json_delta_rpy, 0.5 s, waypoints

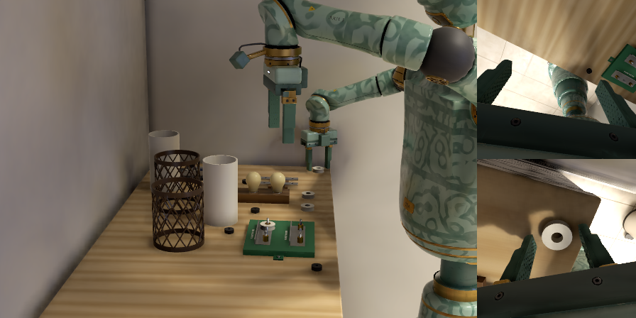R 181 -669 920, -1 0 -100, -98 -22 1, 56. L 517 252 1280, 0 0 -100, 0 -100 0, 110. Base. Camera 802 1509 1593, -15 -95 -28, -99 16 0

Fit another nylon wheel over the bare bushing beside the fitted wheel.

{"right": {"position": {"x": -0.8, "y": 0.0, "z": -5.3}, "grip": 0.26}, "left": {"position": {"x": -0.4, "y": 0.4, "z": 0.1}}, "base": {"forward": 0.0, "left": -0.1, "turn_left": 0.0}}
